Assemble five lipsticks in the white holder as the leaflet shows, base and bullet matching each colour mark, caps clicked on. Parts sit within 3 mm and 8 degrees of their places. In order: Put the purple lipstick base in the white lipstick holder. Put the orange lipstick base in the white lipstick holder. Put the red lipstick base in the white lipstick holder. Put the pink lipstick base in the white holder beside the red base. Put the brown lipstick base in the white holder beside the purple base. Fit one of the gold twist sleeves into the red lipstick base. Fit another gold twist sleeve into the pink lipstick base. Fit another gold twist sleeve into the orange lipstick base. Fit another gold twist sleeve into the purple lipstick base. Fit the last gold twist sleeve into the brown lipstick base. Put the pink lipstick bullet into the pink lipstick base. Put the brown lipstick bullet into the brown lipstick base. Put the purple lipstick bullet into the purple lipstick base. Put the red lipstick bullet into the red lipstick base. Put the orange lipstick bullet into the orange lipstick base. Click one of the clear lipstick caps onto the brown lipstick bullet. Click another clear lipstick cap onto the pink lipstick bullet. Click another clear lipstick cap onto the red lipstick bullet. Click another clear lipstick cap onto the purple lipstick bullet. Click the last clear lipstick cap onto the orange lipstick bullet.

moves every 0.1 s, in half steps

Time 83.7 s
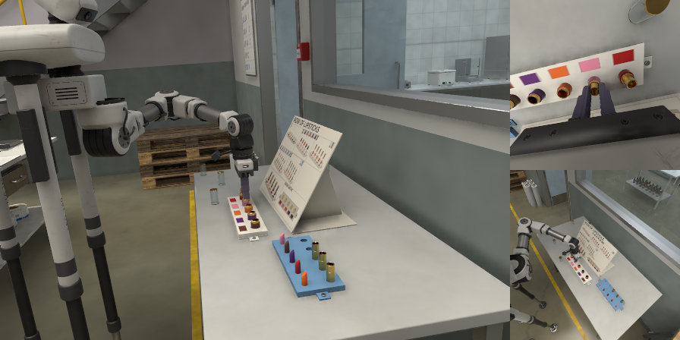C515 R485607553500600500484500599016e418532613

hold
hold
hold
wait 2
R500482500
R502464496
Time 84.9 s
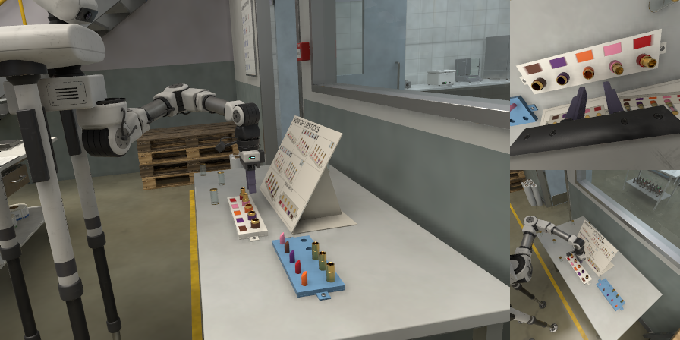C515 R490597541500600500484500599032e432527606

R546492399
R546494396
R546496396
R546498399
R546500399
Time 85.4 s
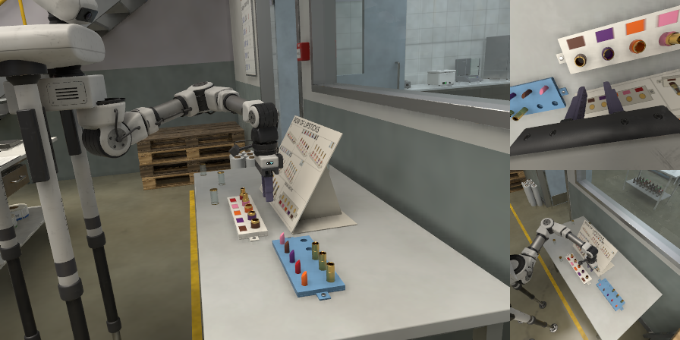C515 R503596511500600501484499599032e455527588

R546498399
R545498397
R546498399
R546498399
R546500399
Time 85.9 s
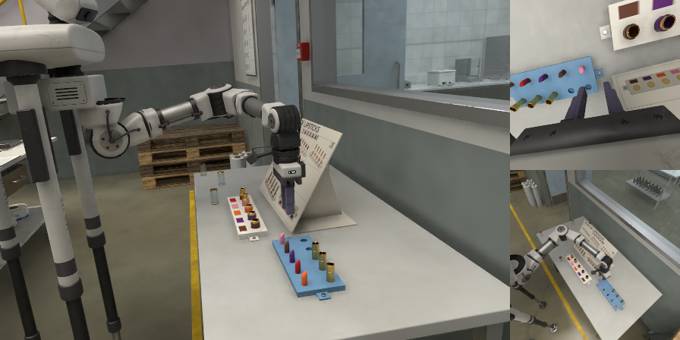C515 R515595485499600501484499599032e472529564

R544502400
R544504403
R541508409
R532514431
R523520454
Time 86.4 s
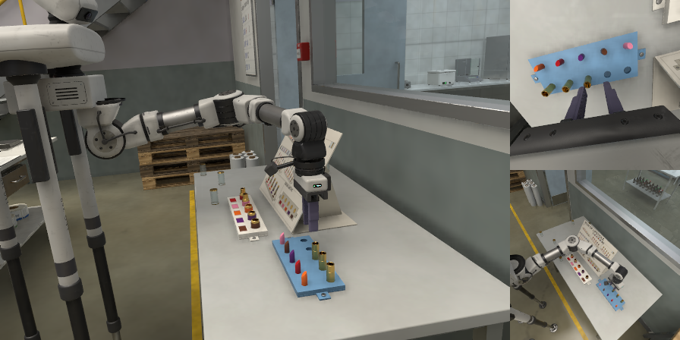C515 R525597461499600501484499599032e480533539

R512522478
R505520493
R500512500
hold
hold
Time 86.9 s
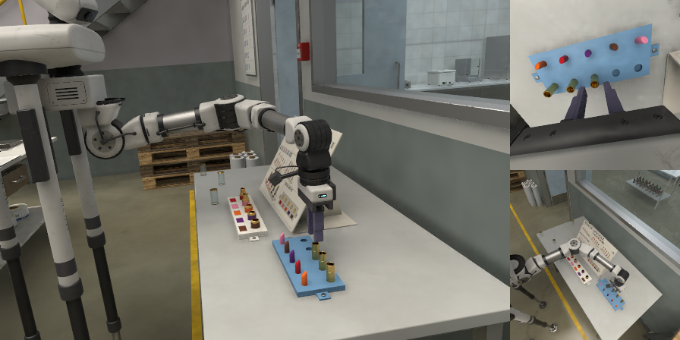C515 R527601458500600500484500599032e481535536

R501500501
hold
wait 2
R500506500
R499514499
R499520499
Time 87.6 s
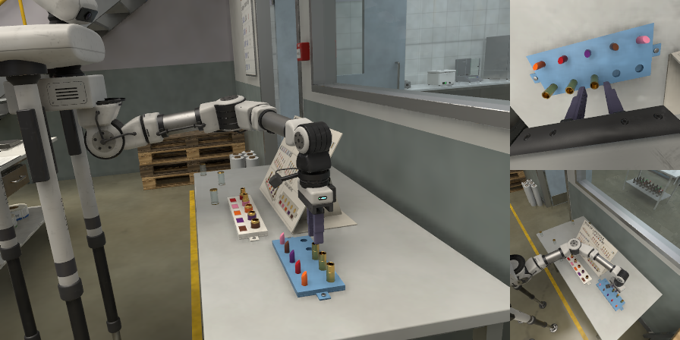C515 R527603458500600500484500599032e481536536

R500522500
R500522500
R500520500
R500514500
R500508500
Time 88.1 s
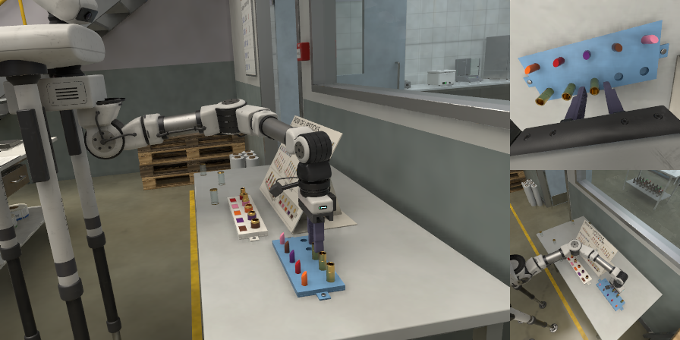C515 R527607458500600500484500599032e481538536

R500504500
hold
R500500500500500500468
R500500500
hold
hold
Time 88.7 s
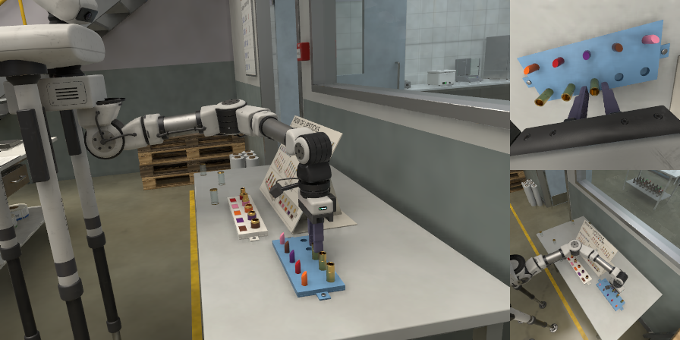C515 R527608458500600500484500599018e481538536

hold
hold
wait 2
R500486500
R498472504
R489460521
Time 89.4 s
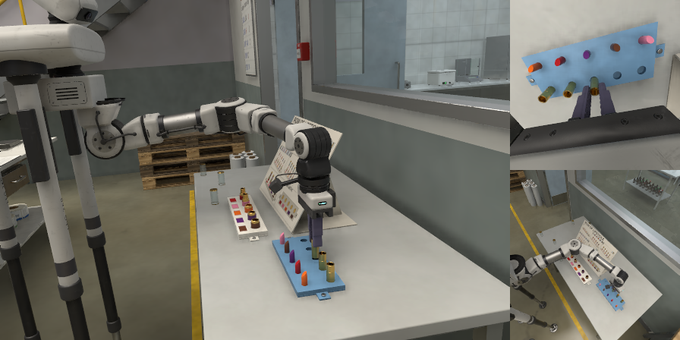C515 R526605458500600500484500599016e481537536

R478460544
R467464571
R458470587
R451478595
R451482598
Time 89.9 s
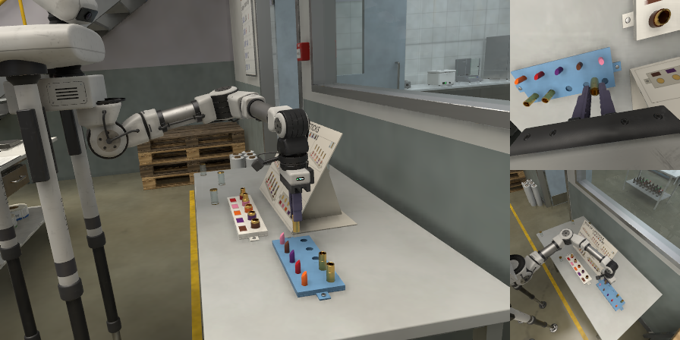C515 R516596479501600500484500599016e475530557

R451486598
R451488598
R450488600
R450488600
R451490598
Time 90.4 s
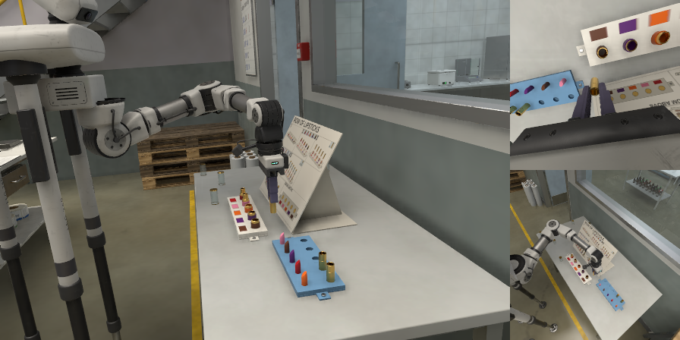C515 R504593504501600500484500599016e461526582

R451490598
R451492598
R451494598
R453500594
R455508587
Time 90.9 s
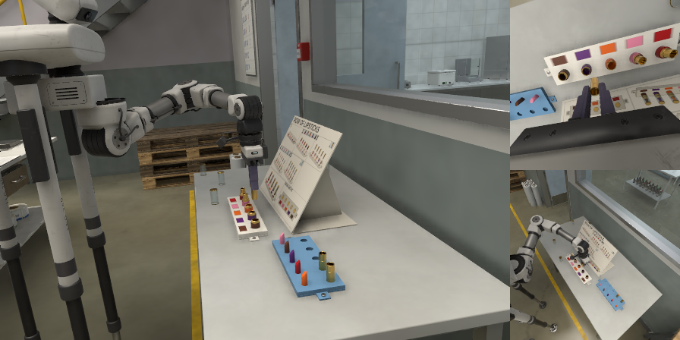C515 R491591529500600500484500599016e439525601

R466516566
R478522544
R490524522
R497522508
R500514500
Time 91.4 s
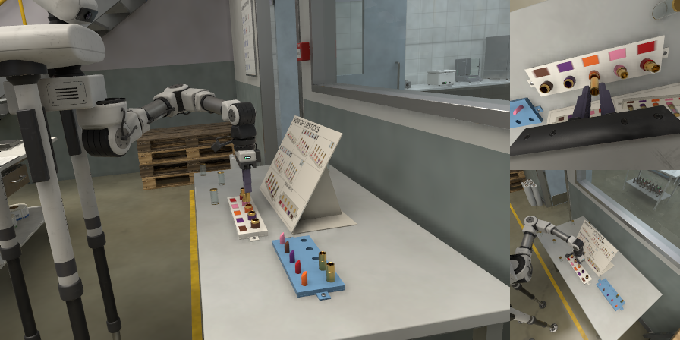C515 R487596538500600500484500599016e429528607

hold
hold
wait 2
R500504500
R499508499
R499516499
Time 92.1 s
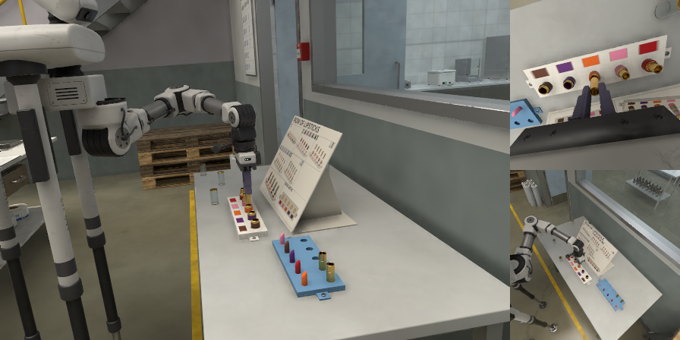C515 R487598537500600500484500599016e430529607

R500522500
R500526500
R500526500
R500526500
R500524500
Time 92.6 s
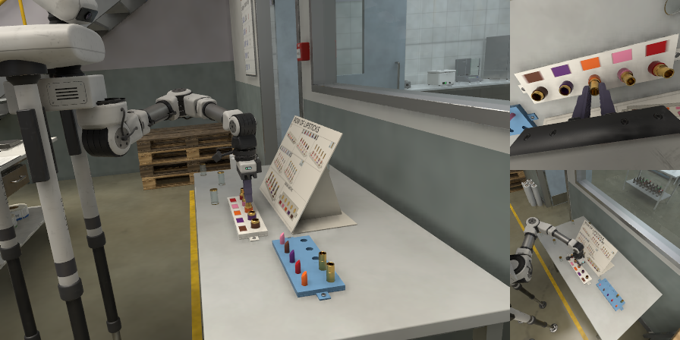C515 R487605537500600500484500599016e430532608

R500518500
R500510500
hold
hold
R500502500500500500516
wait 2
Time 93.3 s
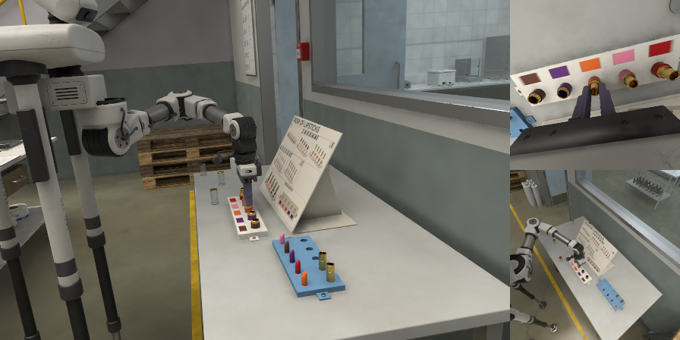C515 R487607537500600500484500599016e431533608

hold
R500500500
hold
hold
hold
R500482500
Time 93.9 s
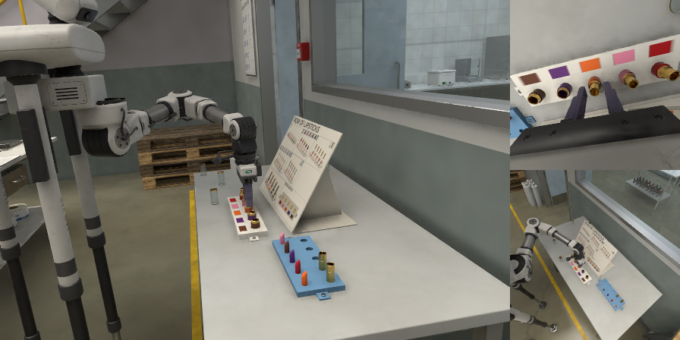C515 R487607537500600500484500599032e431533608

R502464496
R511456476
R522462453
R535472425
R543480410
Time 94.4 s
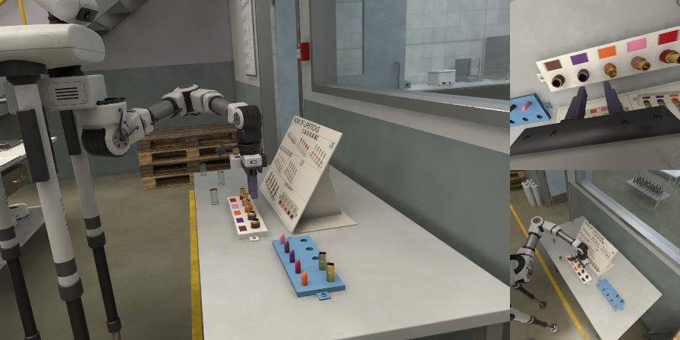C515 R492597526500600500484500599032e439528602

R546486402
R544492400
R544496400
R544498400
R544498400
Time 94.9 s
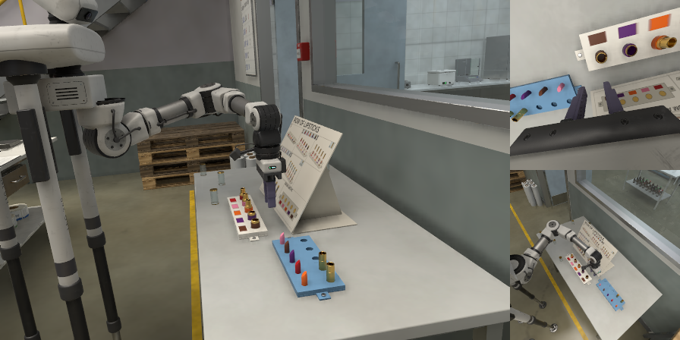C515 R504596500499600501484499599032e461528583

R546498402
R546498402
R546498402
R546498402
R546498402
